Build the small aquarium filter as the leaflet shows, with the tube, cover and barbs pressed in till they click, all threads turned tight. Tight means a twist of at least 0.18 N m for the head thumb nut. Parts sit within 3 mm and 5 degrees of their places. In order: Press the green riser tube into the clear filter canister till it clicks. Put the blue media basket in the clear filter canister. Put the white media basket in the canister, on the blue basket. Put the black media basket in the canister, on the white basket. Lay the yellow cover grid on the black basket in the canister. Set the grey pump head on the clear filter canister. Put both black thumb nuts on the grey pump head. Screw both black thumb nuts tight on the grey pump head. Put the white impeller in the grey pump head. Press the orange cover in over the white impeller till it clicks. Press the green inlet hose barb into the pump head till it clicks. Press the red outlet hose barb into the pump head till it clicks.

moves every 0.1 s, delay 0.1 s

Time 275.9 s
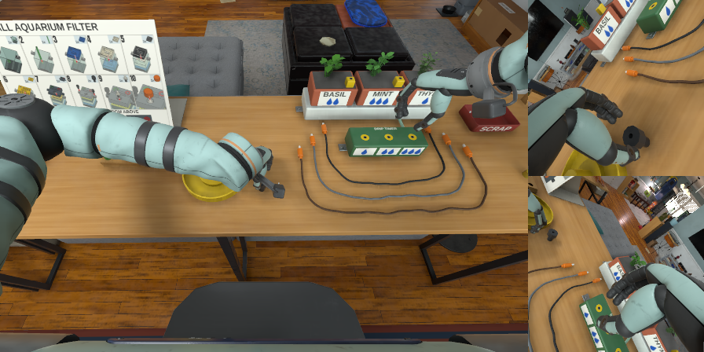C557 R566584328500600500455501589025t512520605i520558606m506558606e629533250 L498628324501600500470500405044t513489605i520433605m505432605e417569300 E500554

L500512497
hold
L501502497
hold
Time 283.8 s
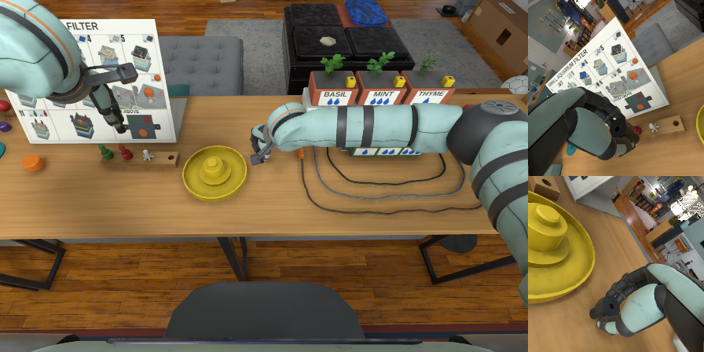C558 R498631346500600500454500589024t512519605i520556606m506555606e580569300 L433582327500600500547500412022t514477605i520442605m505443604e378529265 E500554

Rt501510498i499496499m499497498
Rt502516496i499495498m499496497
Rt502516496i499494498m500494497
Ri499492498m500493498
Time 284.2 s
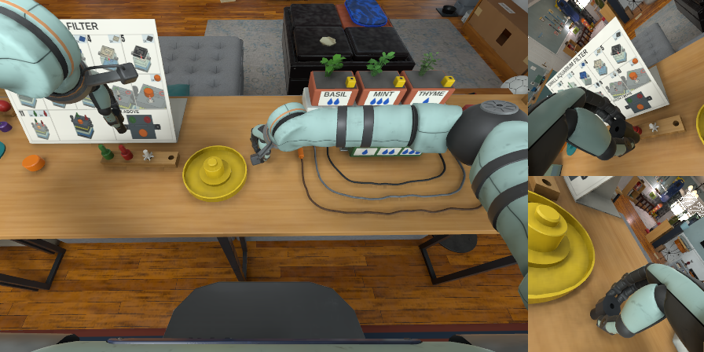C558 R498631346500600500454500589022t513521604i520557605m505555605e580569300 L433582327500600500547500412022t513477604i520443605m506442605e378529265 E500554

R501500497t501514497m500493498
R501497497
R501487497
R501475497
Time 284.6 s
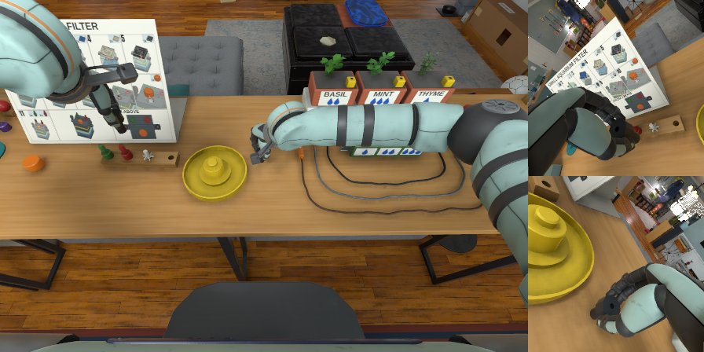C558 R498629346500600500454500589021t513521605i520556606m505555605e580568300 L433582327500600500547500412022t513477604i520443605m506442605e378529265 E500554

R504463497499498499500
R507454496500494499500
R513451494500491500500
R521452492499489500500
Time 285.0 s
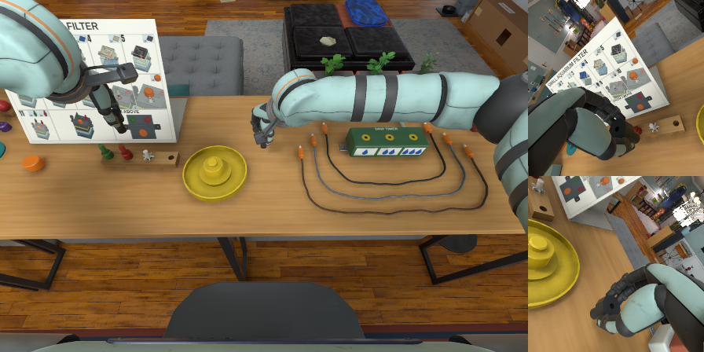C558 R501610345500600500447500585021t513521605i520556606m505555605e586555300 L433582327501600500547500412022t513477604i520443605m506442605e378529265 E500554

R529456490499487500500
R535460488500485500500
R541467486500484500500
R546473486500484500500
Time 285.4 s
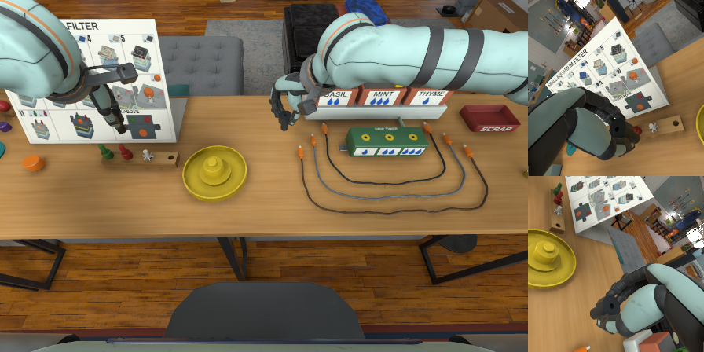C558 R516592340500600500430500571021t513521605i520556606m505555605e602544292 L433582327501600500547500412022t513477604i520443605m506442605e378529265 E500554

R549478486499484500500
R551483485499483500500
R552487484499484500500
R553491484499485500500
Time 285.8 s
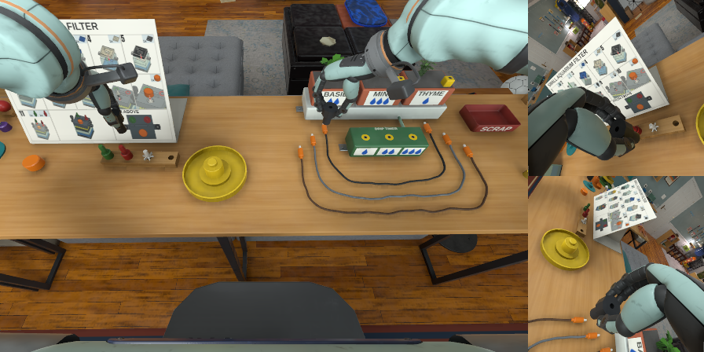C558 R537584335500600500415500552021t513521605i520556606m505555605e618541276 L432582327501600500547500412022t513477604i520443605m506442605e378529265 E500554

R553494484500485500500 L501500498
R552496485500486500500
R546498487499489500500
R539500489499492500500
